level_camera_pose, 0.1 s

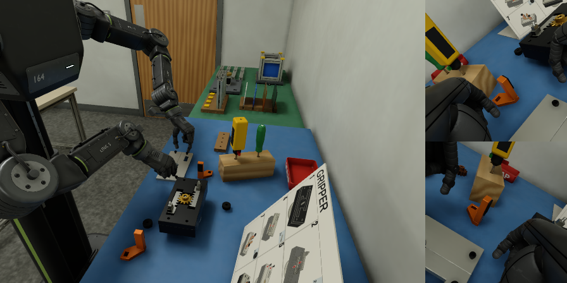R -141 517 651, 4 97 26, 99 0 -16, 22, tips 13 15 105, 13 64 105, 5 36 63, -8 34 55, -18 33 50. L -96 488 765, -6 98 -19, -90 3 44, 22, tips 13 -15 104, 13 -63 105, 5 -37 62, -8 -34 56, -18 -33 50. Base. Camera 570, 1 51 86, 100 -3 0
R465629413504597526599500484022t500500500i500500500m500500500r500500500l500500500 L476622441494598481410503544022t500500500i500500500m500500500r500500500l500500500 B500500500

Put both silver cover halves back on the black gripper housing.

R465629413504597526599500484023i500500501l501500500 L474627457495597477403501526022m500500499
